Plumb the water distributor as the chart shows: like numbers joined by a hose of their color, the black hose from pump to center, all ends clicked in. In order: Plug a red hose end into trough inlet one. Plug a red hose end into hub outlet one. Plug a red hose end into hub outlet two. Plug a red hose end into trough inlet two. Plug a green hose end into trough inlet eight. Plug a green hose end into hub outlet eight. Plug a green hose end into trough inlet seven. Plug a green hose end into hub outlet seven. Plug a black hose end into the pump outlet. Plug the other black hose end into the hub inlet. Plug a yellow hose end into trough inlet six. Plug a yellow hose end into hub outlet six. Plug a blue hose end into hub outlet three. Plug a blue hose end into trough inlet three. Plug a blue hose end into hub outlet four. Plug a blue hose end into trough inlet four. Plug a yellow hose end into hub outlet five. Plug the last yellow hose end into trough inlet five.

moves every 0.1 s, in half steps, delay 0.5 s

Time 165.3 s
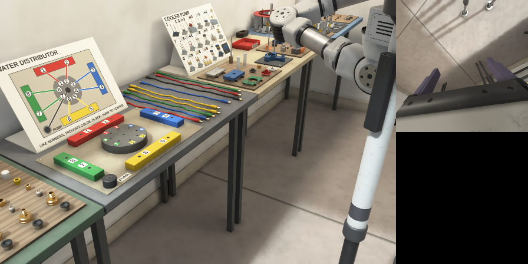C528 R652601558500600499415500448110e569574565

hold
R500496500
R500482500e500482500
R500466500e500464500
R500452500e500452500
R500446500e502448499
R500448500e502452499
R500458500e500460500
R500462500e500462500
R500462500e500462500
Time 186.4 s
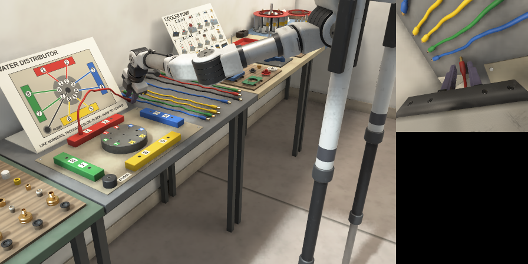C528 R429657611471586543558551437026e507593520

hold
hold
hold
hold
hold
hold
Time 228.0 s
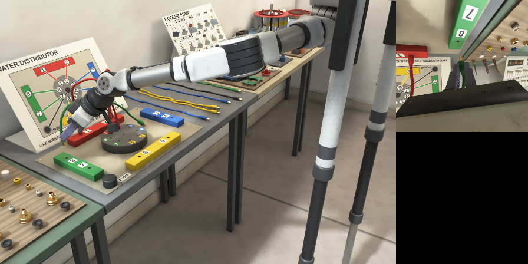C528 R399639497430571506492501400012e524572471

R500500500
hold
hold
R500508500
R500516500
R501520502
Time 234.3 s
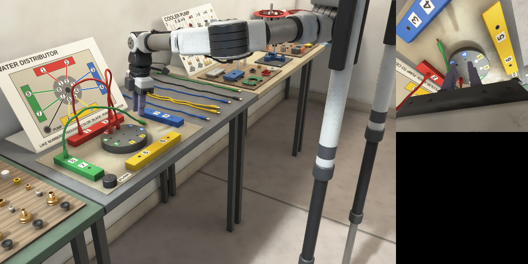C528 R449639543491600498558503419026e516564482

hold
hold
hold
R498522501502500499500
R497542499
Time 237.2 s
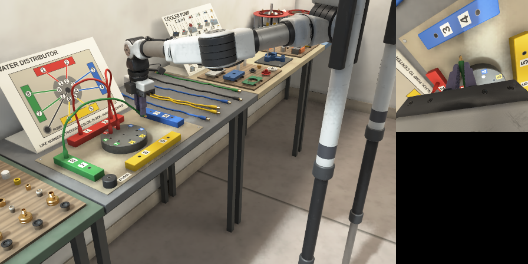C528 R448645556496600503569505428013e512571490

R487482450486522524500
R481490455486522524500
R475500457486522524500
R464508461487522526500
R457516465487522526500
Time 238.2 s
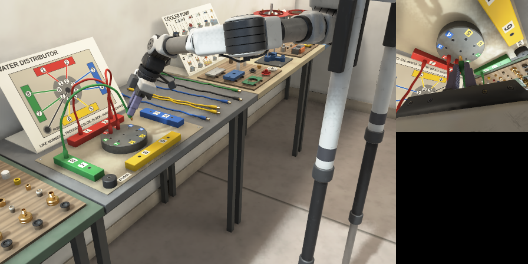C528 R441635530451587491531508405013e526559469

hold
R498500501
R500500500
hold
hold
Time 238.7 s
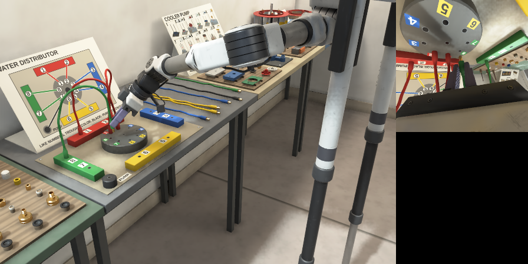C528 R428642524432573493512501401013e526565469

hold
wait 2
R500508500
R502516499500498500500
R502520499
R500518500
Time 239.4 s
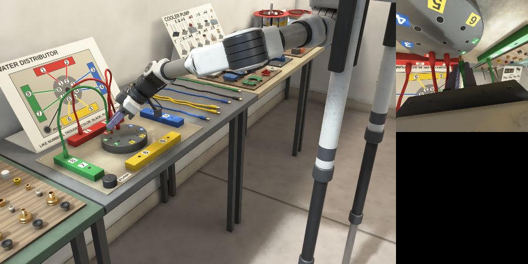C528 R427643524431572494510501400013e526566469

R499512498
hold
R497502499
R496504500
R498508501
R500514500
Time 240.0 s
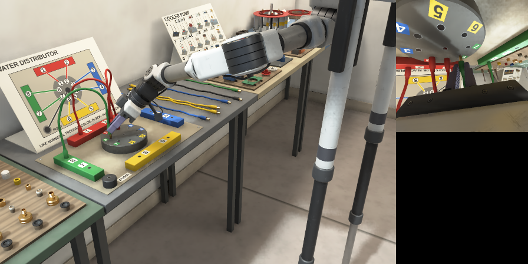C528 R427646524431572493510501401013e525569469

hold
hold
hold
hold
hold
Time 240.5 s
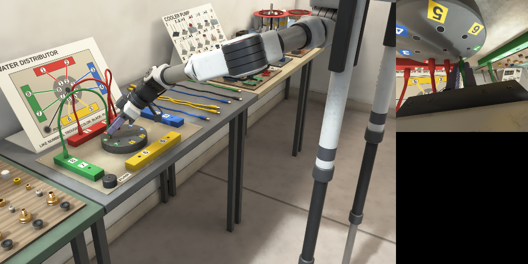C528 R426647524431572493511501401013e525570469

R500508500
R497514499
R497518499
R497522499
R499524498
hold
R499514498e496500505
R497508499e494492506
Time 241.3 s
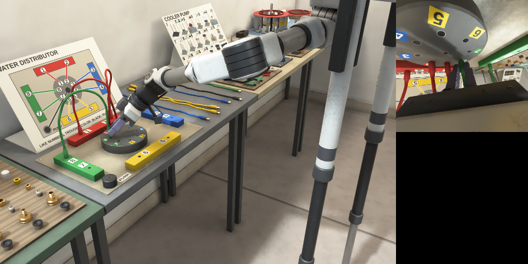C528 R427649524430571493511501401013e525572469

R497502499
R499500498
R499498498
hold
hold
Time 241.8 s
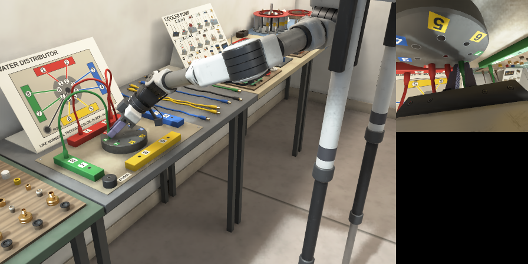C528 R426650524430571493510501401013e525573469

R500498500498500501514
hold
hold
R500500500
hold
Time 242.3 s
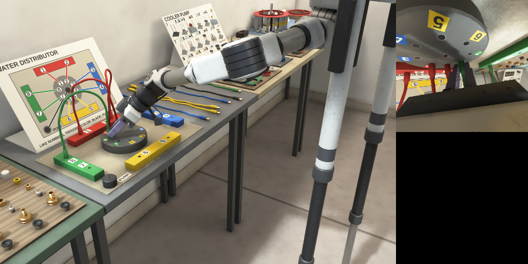C528 R426650524431572494510501401013e525572470

hold
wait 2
R532470507501500497500
R567444520500502496500
R584448542497504486500e510440490
R582472563494508478500e488444516
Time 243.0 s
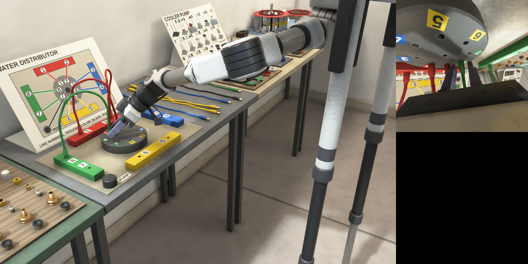C528 R426650524430571493510501401027e525572470

R580490579491510473500e473456534
R581496585492510470500e468466541
R582496587491510468500e466472545
R581496585491512468500e464478553
R581496585491512468500e462484559
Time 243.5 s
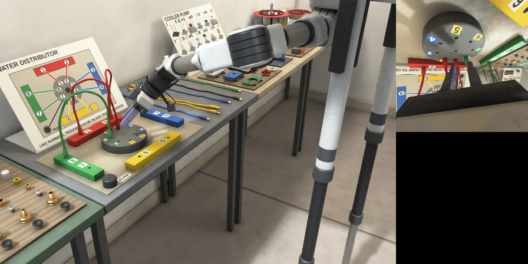C528 R440641530435576494508499400027e528564467

R581496585492512470500e462490563
R579496586492512470500e463496565
R579496586491510468500e464502569
R577498587491510468500e463510576
R576502588491512468500e466512582
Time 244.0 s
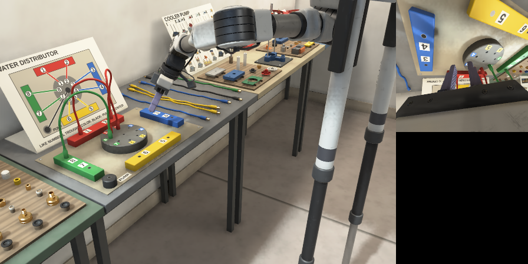C528 R461640552456590493496490401027e520555477

R574506589492512466500e468520585
R572508590492512466500e471526595
R571508591490512467500e476528599
R568512590490514467500e482534605
R563512590492514466500
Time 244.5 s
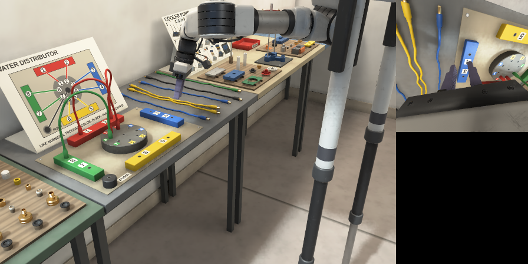C528 R481639575482598489482486403027e510555495

R562514591492512466500
R561516590490512467500
R559516591490514467500e514542612
R558516589492514466500e522540619
R558516589492512466500e533542617
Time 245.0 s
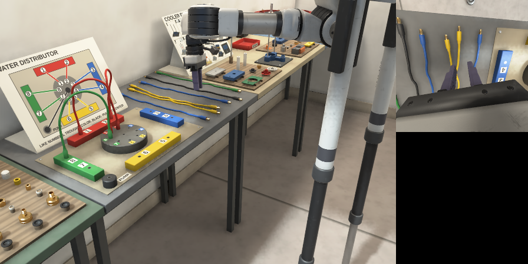C528 R500641598511598481466486407027e503561520

R558516589490512467500e546544621
R555514588490512467500e561544626
R551514581492512470500e571540623
R547512574494510473500e581534617
R536508555495508480500
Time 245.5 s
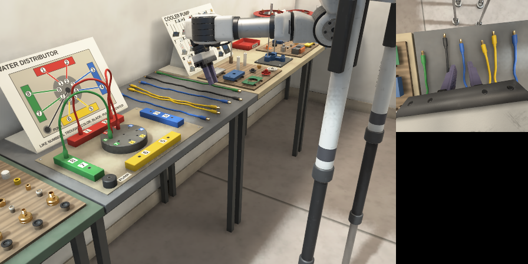C528 R515645622538588470451492413027e505573550

R519504529497504490500
hold
R497500499
hold
hold
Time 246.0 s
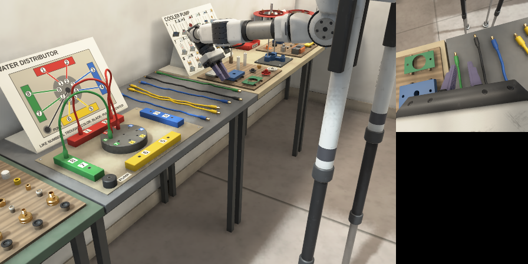C528 R529648644557571459441501419027e522584582

R516518488500494500500
R534534476502490499500
R537540472502490499500
R528538480502492499500
R516534488
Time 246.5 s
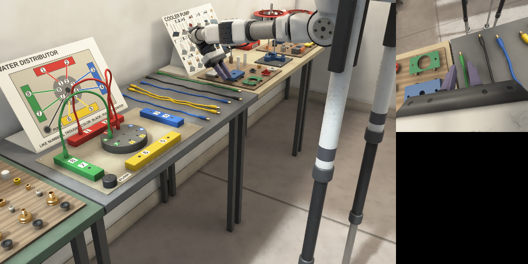C528 R530648646558570458440501420027e528586589

R508528493
R502516499
R500506500
hold
R500500500500500500473
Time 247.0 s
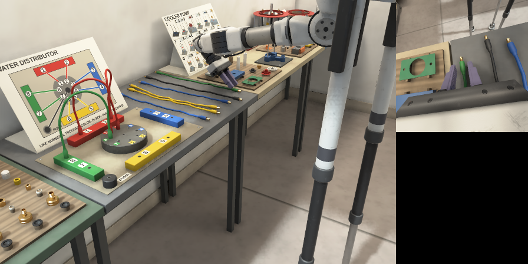C528 R537657641561570463446502416027e521591579

hold
hold
hold
hold
hold
hold
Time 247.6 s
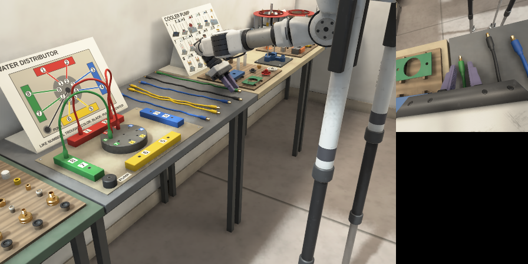C528 R538660640561570463446502416027e522593578

hold
R497458499500502507500e483466491
R495418499501504513500e470440485
R490414499501506525500e472430484
R491438496500508532500e481436490
R488452495499508535500
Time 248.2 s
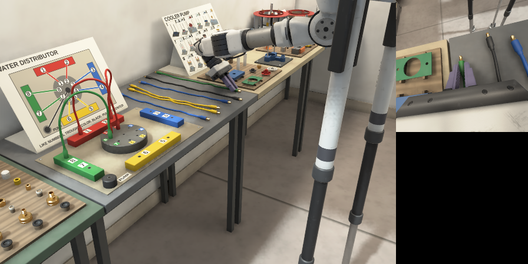C528 R538660640561570463446502416012e522593578

R486456496500508537500
R486456496500508537500
R488454495500508537500
R488454495500510537500
R485454495500510537500
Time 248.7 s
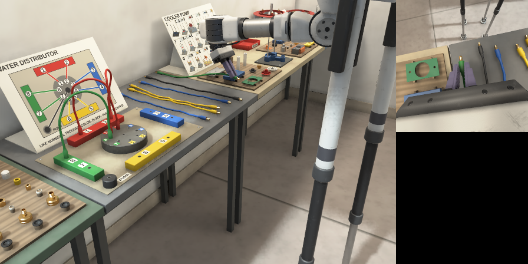C528 R536643640544580460443491419012e517580575

R485454495500508537500e508436507
R486452496500508537500
R486452496500508537500e517432509
R485452495500508537500e517436506
R483452491500508537500e517440502
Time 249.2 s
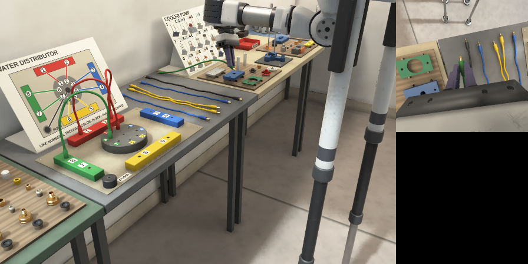C528 R533632638512590458443472423012e515565575

R481452488500508537500
R478452482501508538500
R476452479503508537500
R471454470503506537500
R464456461503506537500e506450474
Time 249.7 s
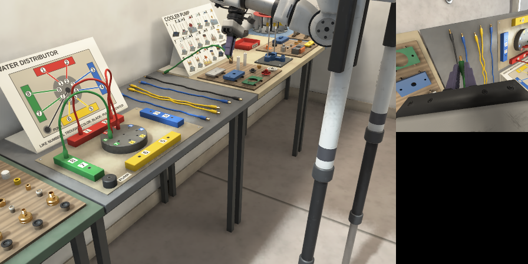C528 R529619637478588459450454427012e518548576

R454462443506504535500e500446456
R445468428509502532500e492448438
R438484416508500523500e477470419
R438498411510498513500e460502406
R437508410510496510500e455518394
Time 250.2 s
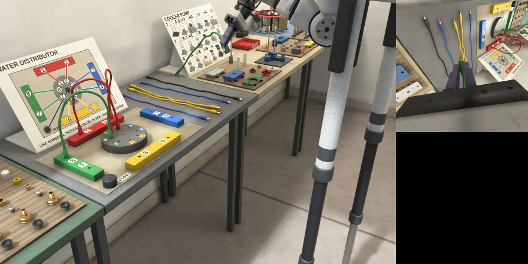C528 R522607630447576463464440429012e521535574

R436510408511494507500e470506395
R438510409511494507500e474512390
R438508409511496507500e478520386
R438510409511496507500e488516382
R436510408511496507500e495526378
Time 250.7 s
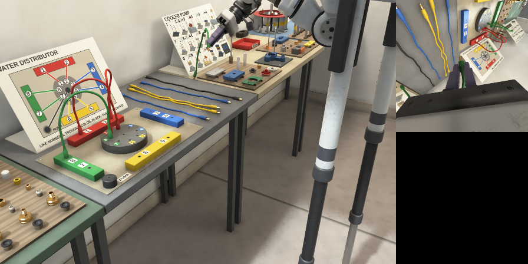C528 R507603610431566469477439424012e517526556

R437510407510496506500e505524380
R437510407510496506500e516516383
R438508409511496507500e522530381
R438508409511496507500e529534382
R437510407511496507500
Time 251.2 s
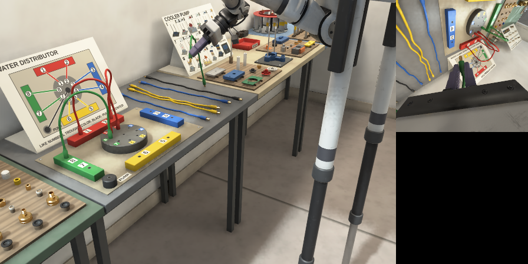C528 R491605586428564472484446417012e511530527

R437508407511496507500e544538392
R438510409511496507500
R436510408511496507500
R437508407511496507500
R438508409511496507500e557514430
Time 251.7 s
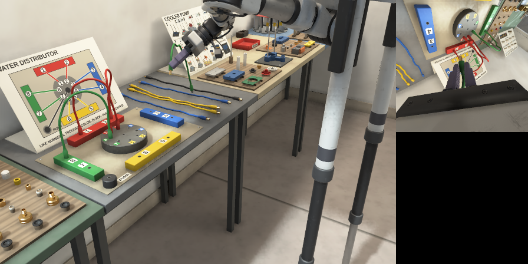C528 R474608562425562476490454412012e515538495

R438508409511496507500e554512441
R438510409511496507500e551516448
R438512409513498506500e549518453
R438516409514498504500e541526463
R439520410514496501500e533528469
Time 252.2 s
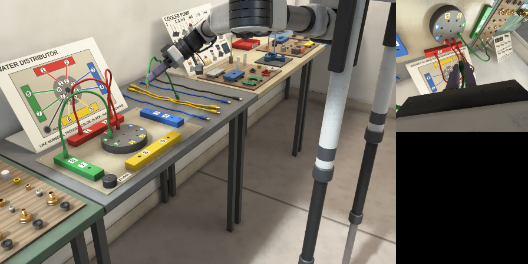C528 R457610537422559479497463407012e528545470

R439528413516496500500e526530476
R441538416517498497500e518530483
R443548420519498494500e507526492
R446560425523498487500e496522500
R449568435525500483500
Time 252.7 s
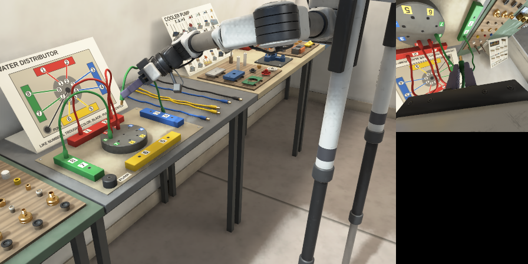C528 R441613513420558483501474404012e540550458

R457574444522500483500
R462574455517500486500
R479574475511500491500e474536515
R492566491e486538508
R499542503e492526502
